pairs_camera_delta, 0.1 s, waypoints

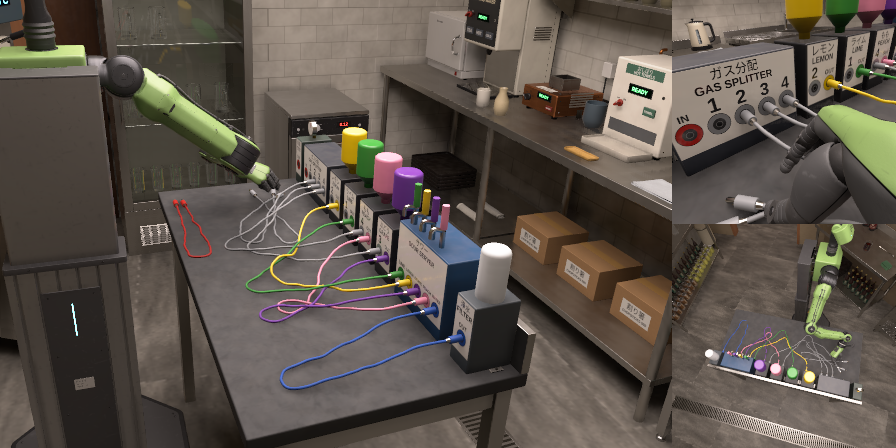R -209 -121 2091, 35 51 79, 85 17 -49, 19, tips 15 24 124, 15 71 126, 6 44 74, -10 40 66. Base. Camera 845, 4 -90 -42

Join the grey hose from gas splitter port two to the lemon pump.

position x=+2 y=-3 z=+4 grip=-4 thumb thumb_x=+1 thumb_y=+3 thumb_z=+0 index index_x=+0 index_y=-3 index_z=-1 middle middle_x=+0 middle_y=+0 middle_z=+0 ring ring_x=+0 ring_y=+0 ring_z=+0 | base forward=+0 left=+0 turn_left=+0.0
